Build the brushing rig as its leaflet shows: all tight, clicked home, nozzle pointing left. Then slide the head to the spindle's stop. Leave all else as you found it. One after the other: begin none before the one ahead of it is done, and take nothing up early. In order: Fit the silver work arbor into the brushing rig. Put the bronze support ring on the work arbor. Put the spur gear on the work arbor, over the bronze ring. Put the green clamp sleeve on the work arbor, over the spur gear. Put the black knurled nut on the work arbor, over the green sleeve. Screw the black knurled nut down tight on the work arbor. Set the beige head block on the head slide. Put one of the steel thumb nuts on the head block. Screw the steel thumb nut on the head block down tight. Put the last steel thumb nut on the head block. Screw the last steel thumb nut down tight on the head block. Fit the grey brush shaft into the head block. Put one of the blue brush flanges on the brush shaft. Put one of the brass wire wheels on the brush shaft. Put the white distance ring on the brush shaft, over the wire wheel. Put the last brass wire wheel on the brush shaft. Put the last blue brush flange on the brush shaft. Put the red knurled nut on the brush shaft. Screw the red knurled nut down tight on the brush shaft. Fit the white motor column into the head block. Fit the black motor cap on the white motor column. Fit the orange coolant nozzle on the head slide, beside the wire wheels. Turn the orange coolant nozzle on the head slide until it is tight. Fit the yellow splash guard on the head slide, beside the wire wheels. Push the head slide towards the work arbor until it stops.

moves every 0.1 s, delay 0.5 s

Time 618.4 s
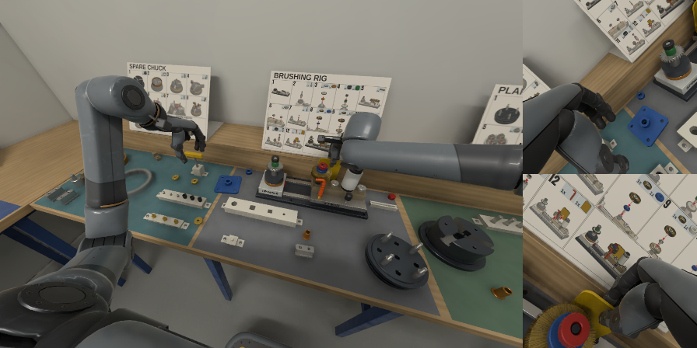C542 R565598377502600505524495597000t517539623i524554625m506554624r486543556e606532275 L447578360500600500458500409050t517486624i527420624m506420624r487460567e412600294 E515542

R500502500
R500502499
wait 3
Rt501510497i500494498m500496498 L514501504501504501500t500498500
R500501500t500500501i500499500m500499500 L529503507503509503500t500491499i500504500m500504499r500500499
R500500501t500499500i500501500m500501500 L542505509504513504500t500497500i500502500m500502500r500501500
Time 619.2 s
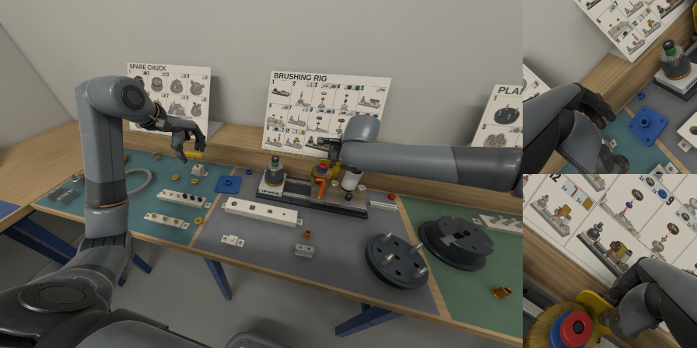C542 R565600377502600505524495597000t517539623i524554625m506554624r486543556e606532275 L447578360500600500458500409050t517486624i527420624m506420624r487460567e413600294 E515542

R501498501t500499500i500502500m500502500 L550506509504516505500t500495500i500503500m500503500r500501500
R500486500t500499499i500503500m500503500 L554507508505518505500t501487498i499507499m500507499r500500498
R500471499t500498499i500503500m500503500 L555507505506519505500t500499500i500501500m500501500r500499500
R502458497t500494500i501508500m500507500r500498504e499478492 L555506501506517504500t500505501
R505453493t500495500i501506499r500497506e501477488 L555506497505514502500
